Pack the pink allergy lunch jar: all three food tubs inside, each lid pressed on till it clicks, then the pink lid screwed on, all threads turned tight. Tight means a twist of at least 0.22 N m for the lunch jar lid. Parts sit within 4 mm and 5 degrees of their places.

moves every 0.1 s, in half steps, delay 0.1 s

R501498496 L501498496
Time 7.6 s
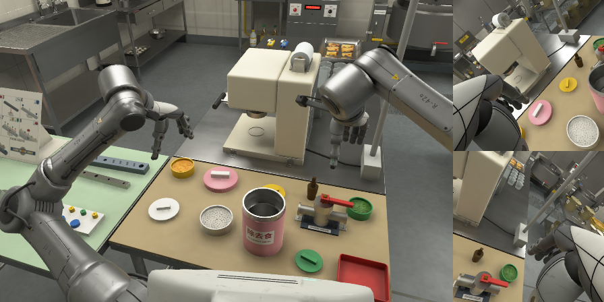C536 R566623419500600500559500581104t509490633i525612635m507613635r489613631e602588328 L461626434500600500441500419104t509510633i525388635m507387635r489387631e386633382

B501503500
B503510500
L498498499 B505519500
B508529500
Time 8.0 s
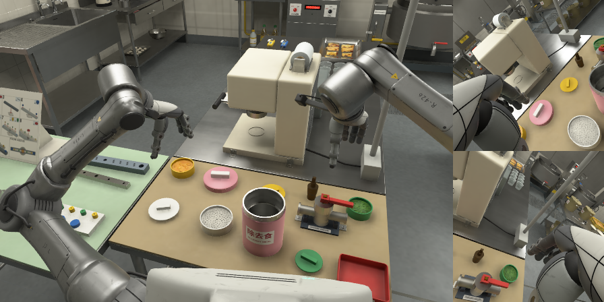C536 R565623420500600500559500581104t509490633i525612635m507613635r489613631e601588329 L460626435500600500441500419104t509510633i525388635m507387635r489387631e385633384

B511538500
B513546500
B515553500
B517558500
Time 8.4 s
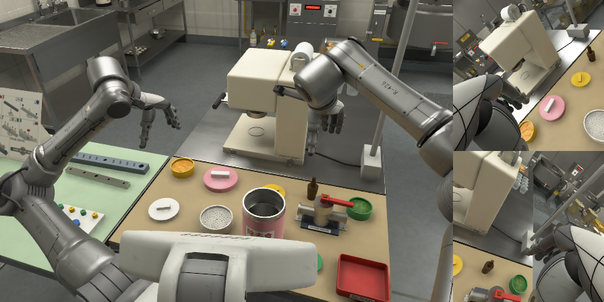C536 R554623434500600500559500581104t509490633i525612635m507613635r489613631e592588341 L448626449500600500441500419104t509510633i525388635m507387635r489387631e376633395

B518561500
B517562500
B517562500
B517560500
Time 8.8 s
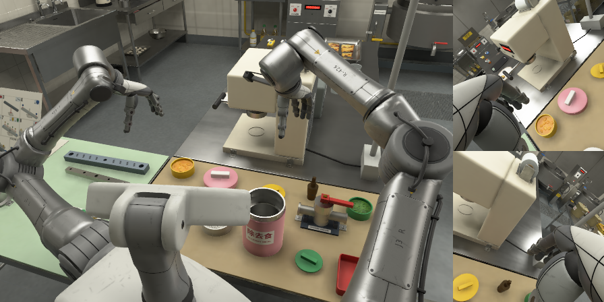C536 R538623454500600500559500581104t509490633i525612635m507613635r489613631e576588361 L432626470500600500441500419104t509510633i525388635m507387635r489387631e360633415

B516555500
B514550500
B512543500
B510535500
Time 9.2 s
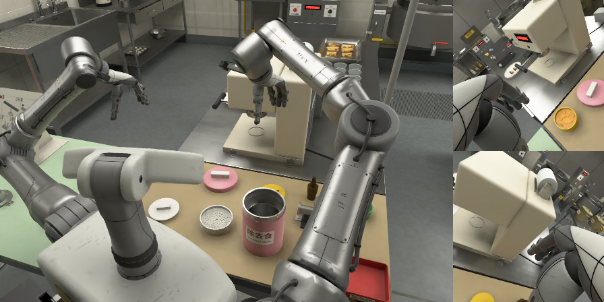C536 R524623473500600500559500581104t509490633i525612635m507613635r489613631e562588380 L418626488500600500441500419104t509510633i525388635m507387635r489387631e346633434

B507526500
B504516500
hold
hold
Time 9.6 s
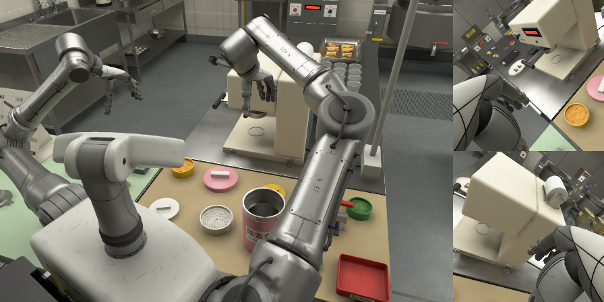C536 R517623480500600499559500581104t509490633i525612635m507613635r489613631e555588389 L412626496500600500441500419104t509510633i525388635m506387635r489387631e338632443

hold
hold
hold
hold
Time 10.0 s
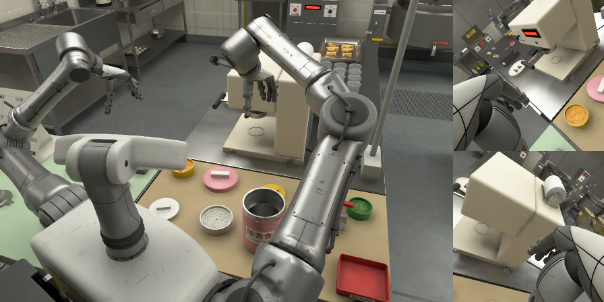C536 R518623479500600500559500581104t509490633i525612635m507613635r489613631e554588389 L413626495500600500441500419104t509510633i525388635m507387635r489387631e338633444

hold
hold
hold
Ri499500500m500497500
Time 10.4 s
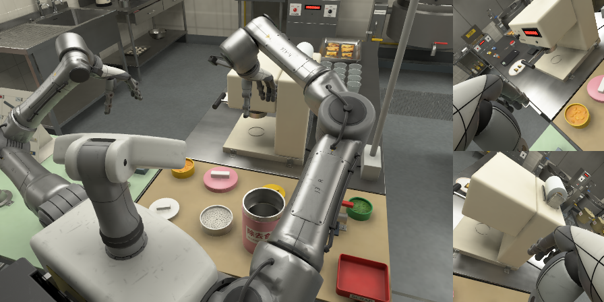C536 R518623480500600500559500581104t509490633i525612635m507613635r489613631e554588389 L412626495500600500441500419104t509510633i525388635m507387635r489387631e338633444

Ri497500500m499479497r499486501
Ri494500500m499449481r499458493
Ri493500499m500441454r500435464
Rm501460451r501449445
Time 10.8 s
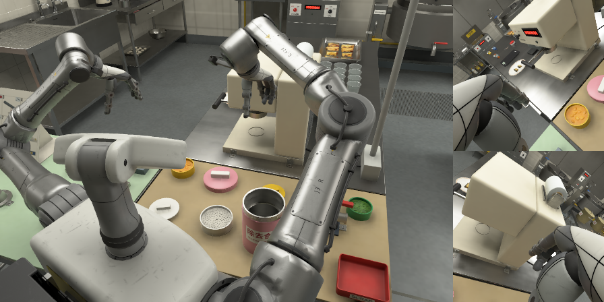C536 R518623480500600500559500581086t509490633i520612635m506574625r488582629e554588389 L412626495500600500441500419104t509510633i525388635m507387635r489387631e338633444

Rm501486466r502475454
hold
Rr501499493
Rt500502501i499498501r500500495
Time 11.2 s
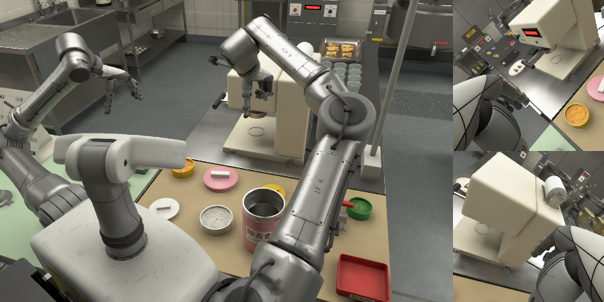C536 R518623480500600500559500581074t509490633i517612634m506547581r489543576e554588389 L412626495500600500441500419104t509510633i525388635m507387635r489387631e338633444

R502502489t501506501i500491502
R507506478t502509501i500487502
R517512459t502510500i500487500
R527520438t501507500i500490499 L501498496
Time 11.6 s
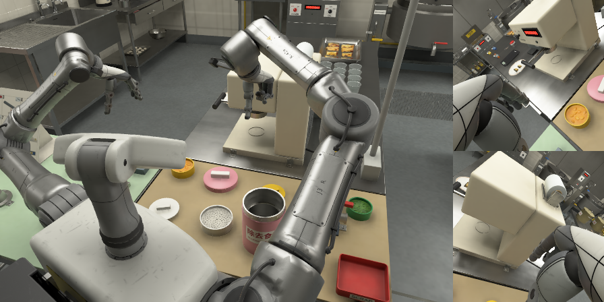C536 R519624477500600500559500581062t510496634i517601636m506547581r489543572e556588388 L412626495500600500441500419104t509510633i525388635m507387635r489387631e338633444

R536528418i500491500
R544536399t501502498i500491500
R550540388t501506500i500490500
R551544383t502509500i500489500
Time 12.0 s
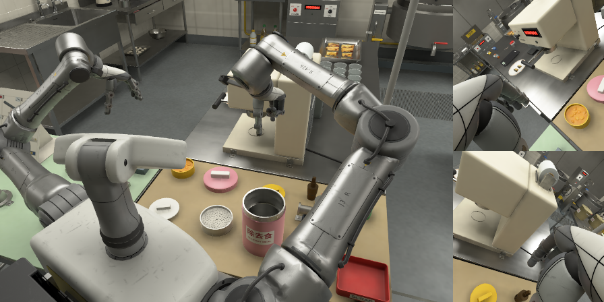C536 R526631461500600501559499581048t511503634i517589636m506547581r489543572e570590378 L412626495500600500441500419104t509510633i525388635m507387635r489387631e338633444

R551544383t502510500i500489500
R549544384t502511500i500489500
R549542384t502510500i500495500
R551544382t501509500i499495500
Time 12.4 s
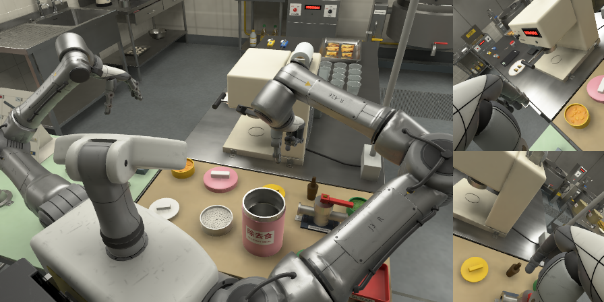C536 R536640438500600501559499581029t513516634i517576636m506547581r489543572e585594361 L412626495500600500441500419104t509510633i525388635m507387635r489387631e338633443

R551546383t501508500
R550548386t502509500
R544562397t500502500i501494499m500500499r500500499
R537580413t501513497i503483495m500500497r500501497
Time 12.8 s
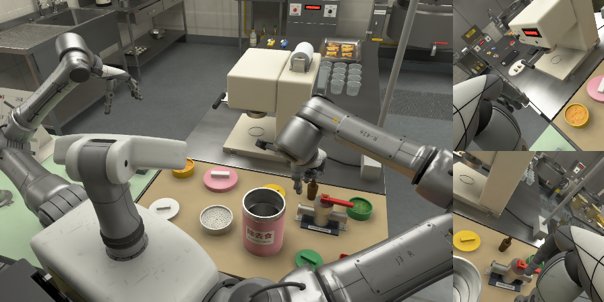C536 R547650415500600501559499581017t515526634i516573636m506547581r489543572e596598339 L412626495500600500441500419104t509510633i525388635m506387635r489387631e338633443

R525602441t500501500i500499500m501500500r500501500
R513618468i499504501m500500501r500500501
R505626487t500507499i500497499m500500499r500500499
R501626496t500500501i499504501m500500501r500499500
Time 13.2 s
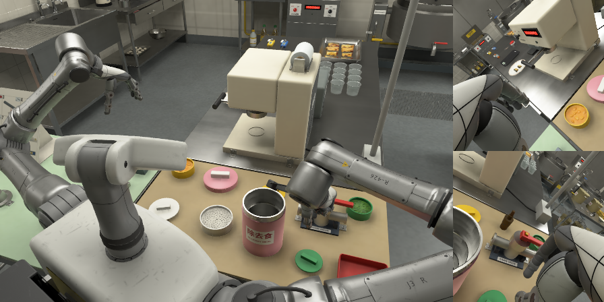C536 R551672405500600500559500581013t515529634i517569635m507547580r489544571e602608327 L412626495500600500441500419104t509510633i525388635m507387635r489387631e338633443

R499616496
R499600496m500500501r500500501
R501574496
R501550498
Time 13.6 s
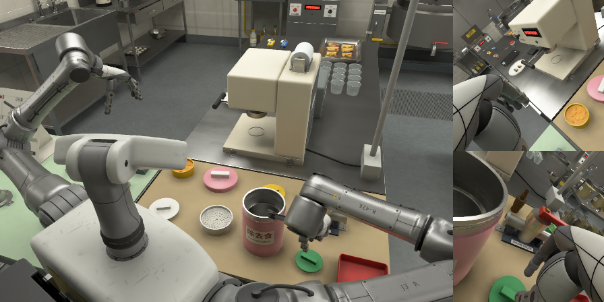C536 R551695404500600499559501581013t515530634i516571636m507547580r489543571e603623330 L412626495500600500441500419104t509510633i525388635m507387635r489387631e338633444

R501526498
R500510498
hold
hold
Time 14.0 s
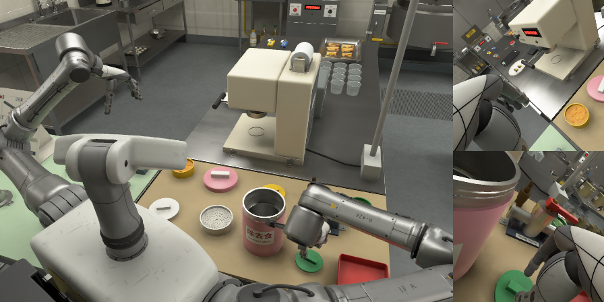C536 R551700404500600500559500581013t515530634i516571636m507547580r489543571e603628331 L412626495500600500441500419104t509510633i525388635m507387635r489387631e338633443

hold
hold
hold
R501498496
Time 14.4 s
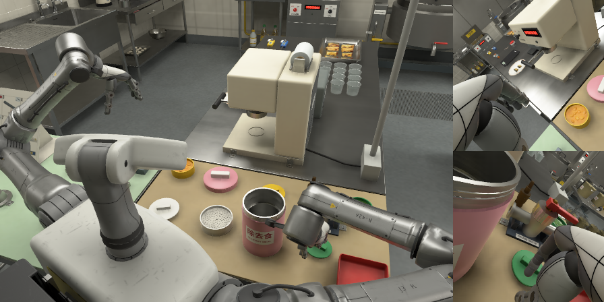C536 R551700404500600500559500581013t515530634i516571636m507547580r489543571e603628331 L412626495500600500441500419104t509510633i525388635m507387635r489387631e338633443

hold
hold
R500496498
R500488498
R501476498
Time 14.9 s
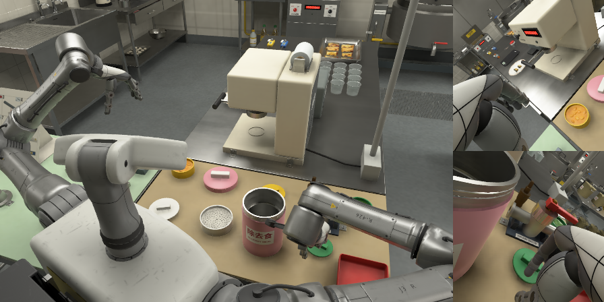C536 R551699404500600500559500581013t515530634i516571636m507547580r489543571e603628331 L412626495500600500441500419104t509510633i525388635m507387635r489387631e338633443

R501456496
R501434496
R500410498
R500394498e493430487
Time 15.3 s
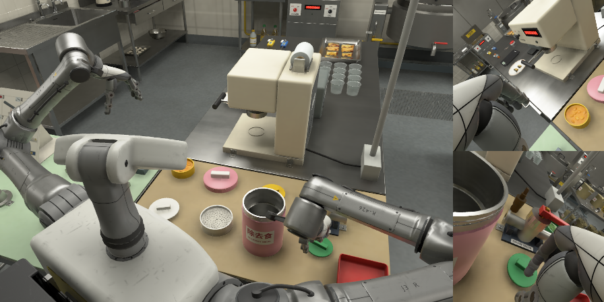C536 R551691404500600500559500581013t515530634i516571636m507547580r489543571e603622330 L412626495500600500441500419104t509510633i525388635m507387635r489387631e338633443

R500382498
R500378498
R501380496
R501384496
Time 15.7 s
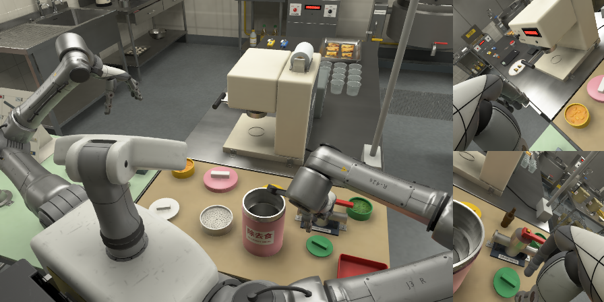C536 R551668404500600500559500581013t515530634i516571636m507547580r489543571e602608326 L412626495500600500441500419104t509510633i525388635m507387635r489387631e338633444

R501400498
R500420498
R500444498
R500464498
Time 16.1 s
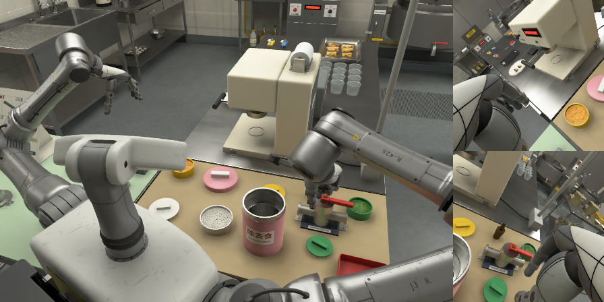C536 R551648404500600500559500581013t515530634i516571636m507547580r489543571e599599323 L412626495500600500441500419104t509510633i525388635m507387635r489387631e338633444

R501482498
hold
R501498496
hold
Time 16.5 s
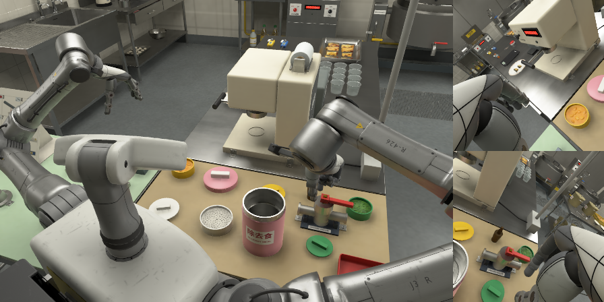C536 R551643404500600500559500581013t515530634i516571636m507547580r489543571e599597323 L412626495500600500441500419104t509510633i525388635m507387635r489387631e338633444

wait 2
R500500498
R497502497500498502500e500496498
R491506496499496504500e501496496
R484512493500492508500e501502494
R476518493499488513500e503510493
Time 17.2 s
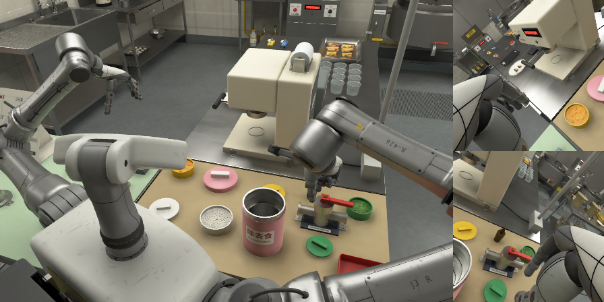C536 R550644404498600499557502582013t515530634i516571636m507547580r489543571e599596322 L412626495500600500441500419104t509510633i525388635m507387635r489387631e338633443

R470520493498486519500e504512491
R461522493497484523500e504512491
R453522490498482527500e506514488
R444524488499480531500e505514487
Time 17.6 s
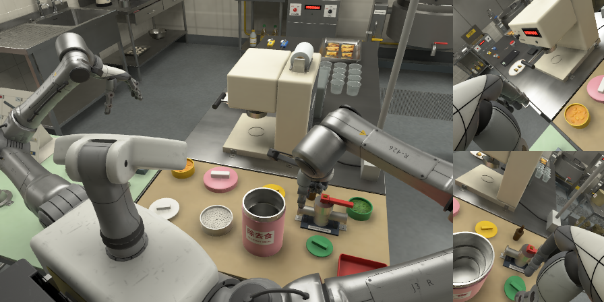C536 R542649403485599497548510587013t515530634i516571636m507547580r489543571e599598321 L412626495500600500441500419104t509510633i525388635m507387635r489387631e338633443

R439520485502480534500e506516482
R433516485503480540500e506518480
R431506487506482546500e507520476
R430498490508484552500e506522474
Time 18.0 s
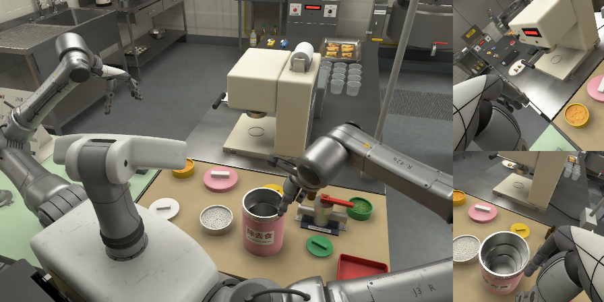C536 R528652401462592494531519593013t515530634i516571636m507547580r489543571e600600318 L412626495500600500441500419104t509510633i525388635m507387635r489387631e338633443

R433486493511488555500e506522472
R438476498514494558500e505524470
R448462506518502561500e505524468
R462448515521510565500e504526466
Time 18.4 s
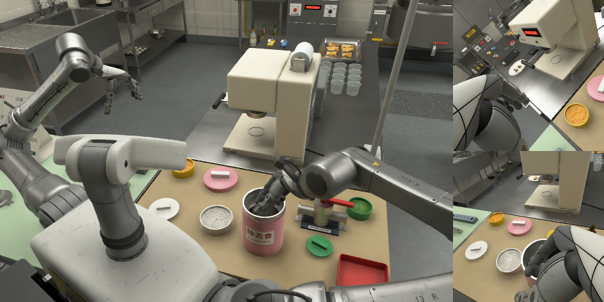C536 R513648400432573496517521596013t515530634i516571636m507547580r489543571e601604313 L412626495500600500441500419104t509510633i525388635m507387635r489387631e338633444

R479432525522520567500e504526466
R503418540523530571500e503530470
R531406554519542574500e504530474
R558404565511548573500e506530480
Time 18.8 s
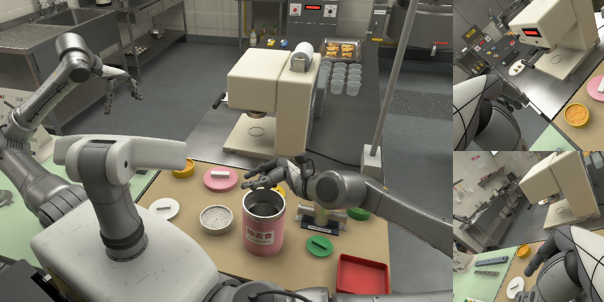C536 R510632408408534517523516596013t515530634i516571636m507547580r489543571e602608307 L412626495500600500441500419104t509510633i525388635m507387635r489387631e338633444

R573410565502546569500e504528493
R580424563495542565500e506526499
R581432557488538562500e505528505
R582446553483536559500e506528507
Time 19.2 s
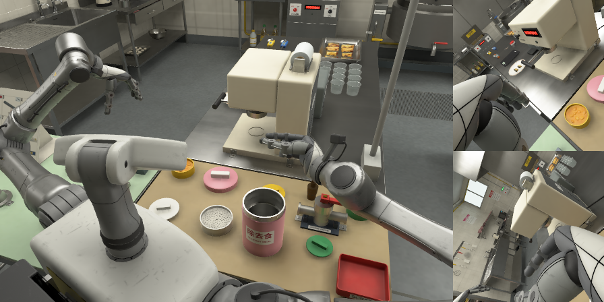C536 R524613423411492545541532586013t515530634i516571636m507547580r489543571e602612304 L412626495500600500441500419104t509510633i525388635m507387635r489387631e338633444

R584466550479534558500e505524511
R585482548477532559500e505524513
R589498547472532558500e506528515
R593518548466534557500e505524519
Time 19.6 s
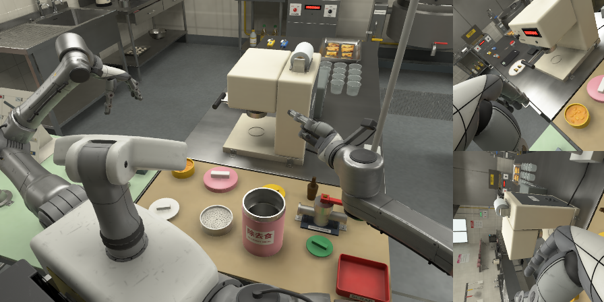C536 R542606434431469566539561569013t515530634i516571636m507547580r489543571e603616305 L412626495500600500441500419104t509510633i525388635m507387635r489387631e338633444

R598538549460536557500e504520526
R602554552452540560500e504512534
R607570553447546562500e502500545
R604584550438552562500e499488560
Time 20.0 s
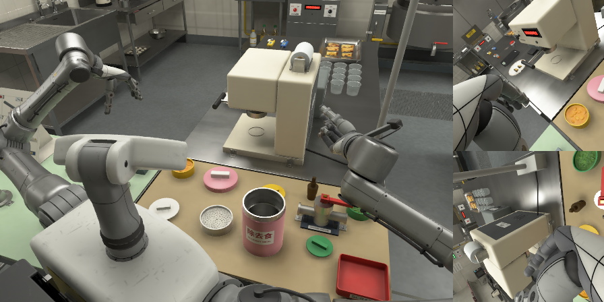C536 R564615446464471589521590538013t515530634i516571636m507547580r489543571e604620309 L412626495500600500441500419104t509510633i525388635m507387635r489387631e338633444

R593592538434556560500e497478566
R577592521428558560500e493470576
R556586503426556554500
R531574485423554551500
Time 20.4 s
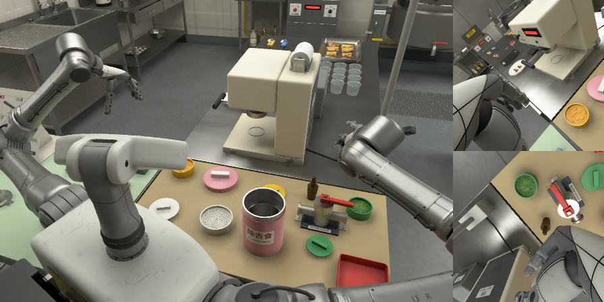C536 R584635454505509599486599492013t515529634i516571636m507547580r489543571e603616321 L413626495500600500441500419104t509510633i525388635m507387635r489387631e338633444

R507560470424550546500e480458581
R486542456427544539500e476452573
R471524445428536533500e473454570
R461510437431526528500e474460564
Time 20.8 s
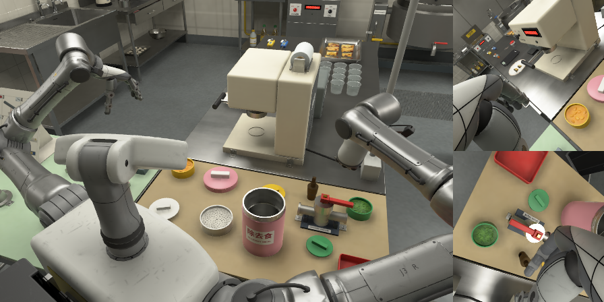C536 R586649446524560576451575457013t515529634i516571636m507547580r489543571e600608335 L412626495500600500441500419104t509510633i525388635m507387635r489387631e338633443

R454498435435518527500e474466557
R454490435440512524500e475470551
R454484435445504521500e476474547
R457480438451498518500e480482537
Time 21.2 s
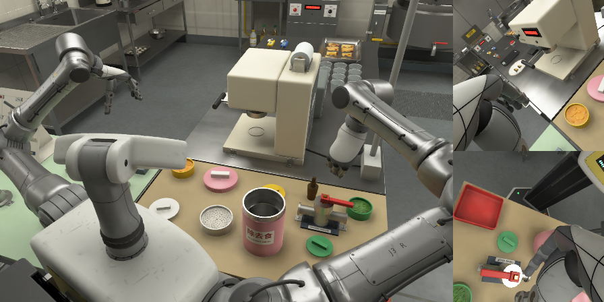C536 R577651432518589541434542437013t515529634i516571636m507547580r489543571e596601344 L412626495500600500441500419104t509510633i525388635m507387635r489387631e338633443

R462478443455496517500e481484533
R470478450460494515500e484488528
R474476457468492514500e485490526
R479478464474492512500e488494521
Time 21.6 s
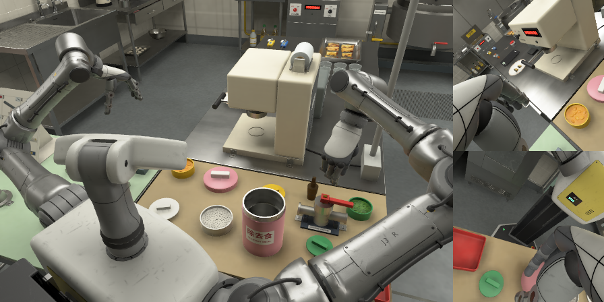C536 R569647420507599514434515427013t515529634i516571636m507547580r489543571e592597349 L412626495500600500441500419104t509510633i525388635m507387635r489387631e338633444

R483482471479494509500
R489486478483496506500
R492490485489496505500
hold
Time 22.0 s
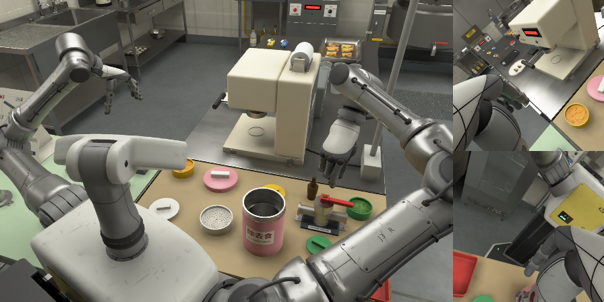C536 R566644415501600501436501423013t515529634i516571636m507547580r489543571e591596352 L412626495500600500441500419104t509510633i525388635m507387635r489387631e338633444

hold
R501502496
R501510496
R501522496
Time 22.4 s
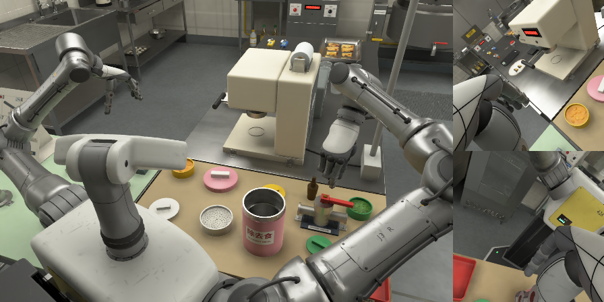C536 R565644414500600500437500422013t515529634i516571636m507547580r489543571e590596352 L412626495500600500441500419104t509510633i525388635m507387635r489387631e338633444

R501542496
R501564496e509528502
R499588496e510540508
R500604498e511550510
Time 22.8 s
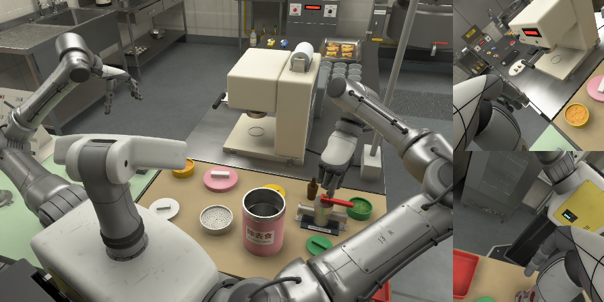C536 R566654414500600500437500422013t515529634i516571636m507547580r489543571e592600352 L412626495500600500441500419104t509510633i525388635m507387635r489387631e338633444

R501616498e512562507
R501618496e511566510
R501616496e508566508
R499612496e503560514
